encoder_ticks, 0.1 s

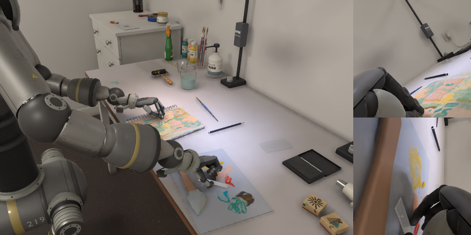R joints 32 60 -52 68 35 -7 -16, 583 -509 6, 39 -51 -77, 79 61 0, 5, tips 14 25 90, 15 49 92, 5 37 57, -8 35 50, -18 34 46. L joints 23 -2 -34 69 26 -5 -8, 595 -112 22, 46 -46 -76, -72 30 -62, 0, tips 11 -36 104, 17 -41 105, 3 -41 106, -11 -40 102, -23 -40 92. Torso joints 259. Camera 187 -993 598, 41 75 -51, 88 -47 1
2416,2730,1454,2820,2447,1965,1870,5,14,25,90,15,49,92,5,37,57,-8,35,50,-18,34,46,2306,2031,1656,2833,2345,1992,1954,0,11,-36,104,17,-41,105,3,-41,106,-11,-40,102,-23,-40,92,259

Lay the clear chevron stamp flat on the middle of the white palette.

2419,2730,1451,2819,2449,1965,1870,6,14,25,91,15,50,92,5,37,57,-8,34,50,-18,34,46,2310,2033,1651,2822,2351,1995,1957,0,14,-42,102,17,-34,102,3,-38,104,-11,-39,102,-23,-40,92,259
